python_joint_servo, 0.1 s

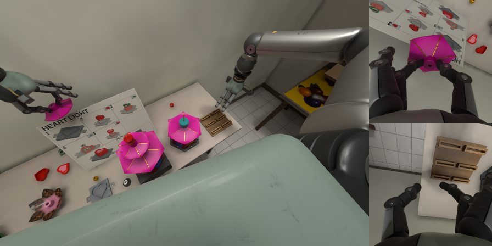R joints 110 65 -128 99 -69 5 6, 485 -441 927, 0 0 -100, -44 90 0, 38, tips 0 -29 144, 23 103 129, 0 27 146, -23 100 132. L joints 131 53 -124 101 -78 20 76, 552 341 1127, 13 -7 -99, -51 85 -13, 21, tips 0 19 144, 23 -78 145, 0 -19 146, -23 -86 142. Torso joints 781. Base. Head -20 60. Camera 118 -24 1490, 47 -17 -87, -34 -94 0
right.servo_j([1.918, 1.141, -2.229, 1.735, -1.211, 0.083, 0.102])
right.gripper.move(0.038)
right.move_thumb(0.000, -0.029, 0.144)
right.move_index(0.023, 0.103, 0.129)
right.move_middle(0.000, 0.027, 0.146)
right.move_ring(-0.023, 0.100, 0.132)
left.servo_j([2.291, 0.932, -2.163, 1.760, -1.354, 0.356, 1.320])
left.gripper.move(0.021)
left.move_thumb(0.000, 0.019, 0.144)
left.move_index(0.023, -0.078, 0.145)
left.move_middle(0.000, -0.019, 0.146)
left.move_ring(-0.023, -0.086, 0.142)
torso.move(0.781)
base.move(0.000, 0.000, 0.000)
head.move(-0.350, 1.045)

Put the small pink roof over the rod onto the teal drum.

right.servo_j([1.918, 1.142, -2.230, 1.735, -1.210, 0.083, 0.101])
right.move_middle(0.000, 0.028, 0.146)
right.move_ring(-0.023, 0.104, 0.128)
left.servo_j([2.308, 0.804, -2.167, 1.865, -1.300, 0.382, 1.464])
left.gripper.move(0.006)
left.move_thumb(0.000, 0.001, 0.136)
left.move_middle(0.000, 0.009, 0.133)
left.move_ring(-0.023, -0.087, 0.142)
